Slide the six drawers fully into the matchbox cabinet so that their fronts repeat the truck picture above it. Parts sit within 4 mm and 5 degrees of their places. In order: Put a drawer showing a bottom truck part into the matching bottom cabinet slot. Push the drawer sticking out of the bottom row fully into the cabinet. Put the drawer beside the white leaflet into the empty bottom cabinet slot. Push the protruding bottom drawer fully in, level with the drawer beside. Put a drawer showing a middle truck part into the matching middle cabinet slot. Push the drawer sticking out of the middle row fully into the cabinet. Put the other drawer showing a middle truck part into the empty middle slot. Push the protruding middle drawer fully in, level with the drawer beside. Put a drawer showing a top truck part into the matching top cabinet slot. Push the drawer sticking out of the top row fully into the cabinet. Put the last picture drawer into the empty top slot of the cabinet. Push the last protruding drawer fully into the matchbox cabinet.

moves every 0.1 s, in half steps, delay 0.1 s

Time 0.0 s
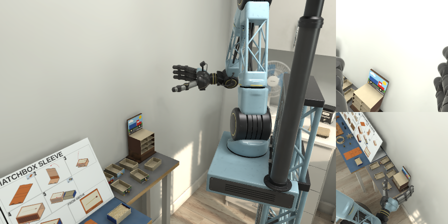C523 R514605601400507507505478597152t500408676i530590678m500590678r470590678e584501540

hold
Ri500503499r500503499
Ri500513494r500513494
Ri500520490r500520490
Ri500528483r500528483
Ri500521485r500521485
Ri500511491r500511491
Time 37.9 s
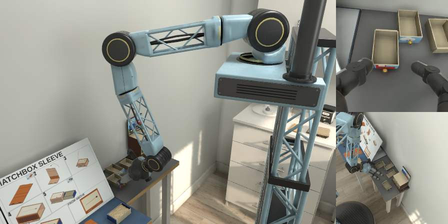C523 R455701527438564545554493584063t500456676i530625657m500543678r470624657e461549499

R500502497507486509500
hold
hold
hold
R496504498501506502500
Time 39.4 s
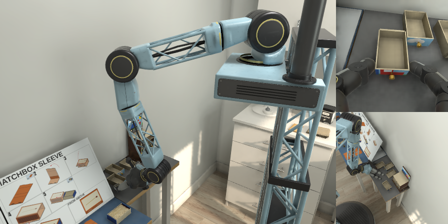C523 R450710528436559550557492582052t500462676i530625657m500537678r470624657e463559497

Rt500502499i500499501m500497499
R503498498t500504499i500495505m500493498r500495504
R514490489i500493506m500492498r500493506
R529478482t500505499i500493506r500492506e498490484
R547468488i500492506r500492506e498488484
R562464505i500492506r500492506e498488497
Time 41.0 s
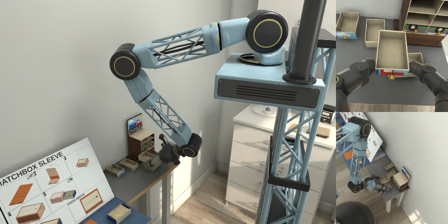C523 R489693562437559552559493580050t500462676i530602673m500536678r470600673e465562517

R560480580e515522552
R551482574e513516546
R526488559
R500494538
R489498519503502500500
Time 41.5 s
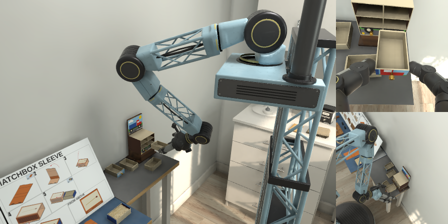C523 R501689581438558553560493579050t500462676i530600674m500536678r470600673e468565528

R495500507
hold
hold
hold
R496498501
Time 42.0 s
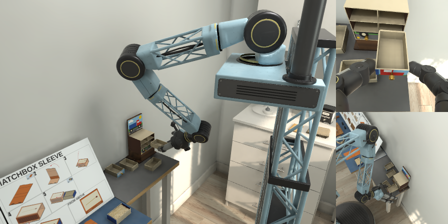C523 R500689582438557554561492579050t500462676i530600674m500536678r470600673e468565528

R494498502
R494498505
R492498506501498502500
R491498507
R491500507
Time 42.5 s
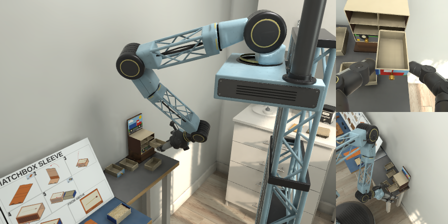C523 R498688583437557554560492579050t500462676i530600674m500536678r470600673e467564528

R491500507
R492500506
R492498506
R492498506
R494500505
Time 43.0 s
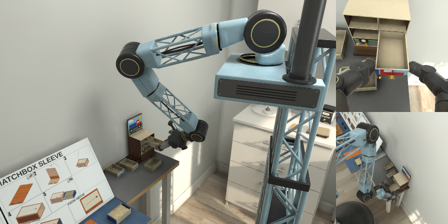C523 R496688585437557553560492579050t500462676i530600674m500536678r470600673e467562529

hold
hold
hold
R488500507e498494497
R477500516e496488498
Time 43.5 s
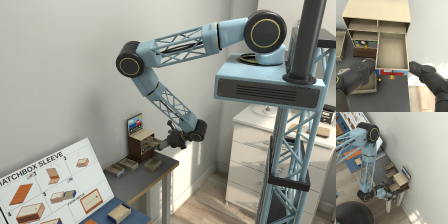C523 R494688586437557554560492579050t500462676i530600674m500536678r470600673e467562529

R467498523e496482501
R467498526e497480505
R472500522e497482505
R477500516t500504499m500495499e498488504
R485500510t500501500m500498500e498492501
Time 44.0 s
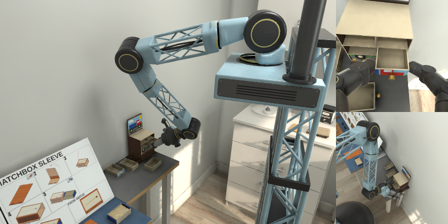C523 R486688591437557554560492579050t500462676i530600674m500536678r470600673e466558530

R495498504t500499500m500501500e500498500
Re499498498
Rt500499500m500501500
Rt500499500m500501500
Rt500496500m500503500
Rt500495500m500504500
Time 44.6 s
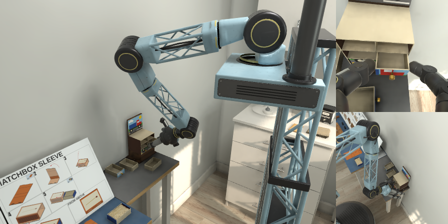C523 R486688592437557554561492579055t500460676i530600674m500539678r470600673e466557530

Ri500506497m500503500r500506497
Ri500515491r500514492
R502500499i500516490r500516490
R515500490i500515489r500515489
R528500483i500510492r500511491
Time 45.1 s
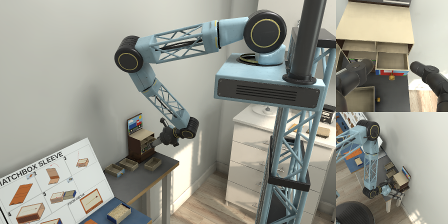C523 R486688592437557554561492579061t500456676i530615665m500541678r470614665e466558530

R536498487i500507494r500508494
R534498498499498498500i500504496m500501500e504516502
R528498516499496496500i500503498r500502498e504512505
R516498530499496496500e504504512
R496498531r500501499
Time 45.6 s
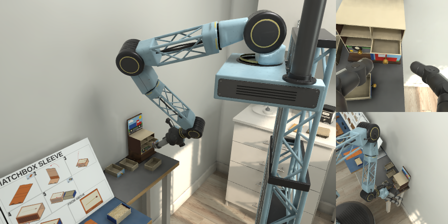C523 R494687592438558552559491580062t500456676i530624657m500542678r470623659e467561532

R480500526r500503497
R474500518r500503497
R475500517r500504496
R481498515
R487498510
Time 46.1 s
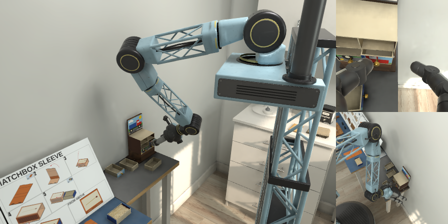C523 R489687598438559552559491581062t500456676i530625657m500542678r470621661e467557534

R492500506e497498492
R494500505e498500494
hold
hold
hold
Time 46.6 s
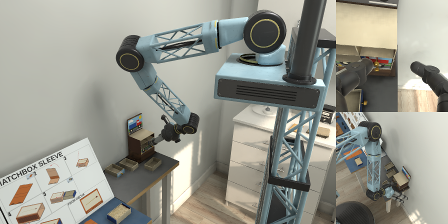C523 R488687599438559552559491581062t500456676i530625657m500542678r470621660e467557533

hold
R511500489499500498500
R522504473496500495500
R513510452489500489500e490482477
R495516438481502479500
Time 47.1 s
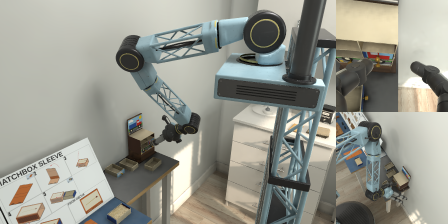C523 R491688594440563549558492581062t500456676i530625657m500542678r470621660e466556531

R478520433476502476500
R472522435473500473500e484426480
R470522439472500471500e486424483
R467522439472500471500e491426492
R469520441473500473500
